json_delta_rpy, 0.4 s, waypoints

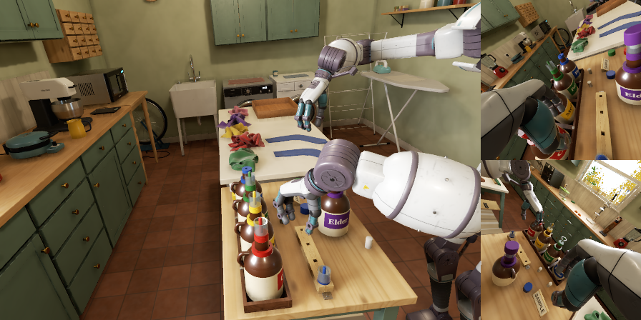R 620 -200 318, 0 0 -100, 87 50 0, 41, tips 22 27 153, 34 89 155, 9 88 154. L 769 193 177, 0 -1 -100, -58 81 -1, 50, tips 21 -23 153, 34 -92 154, 9 -93 155. Camera 925 804 664, -2 -91 -42, -100 6 -8

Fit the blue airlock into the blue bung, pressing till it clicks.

{"right": {"position": {"x": 0.1, "y": 0.0, "z": -0.4}, "rotation": {"roll": -0.1, "pitch": 0.0, "yaw": 0.0}, "thumb": {"thumb_x": 0.0, "thumb_y": -0.3, "thumb_z": -0.1}, "index": {"index_x": 0.0, "index_y": 0.1, "index_z": 0.0}}, "left": {"position": {"x": -62.9, "y": 44.9, "z": -100.2}, "rotation": {"roll": 0.3, "pitch": 0.1, "yaw": 4.2}, "thumb": {"thumb_x": 0.1, "thumb_y": -0.1, "thumb_z": 0.0}, "index": {"index_x": 0.0, "index_y": -0.7, "index_z": 0.8}, "middle": {"middle_x": 0.0, "middle_y": -0.2, "middle_z": -0.5}}}
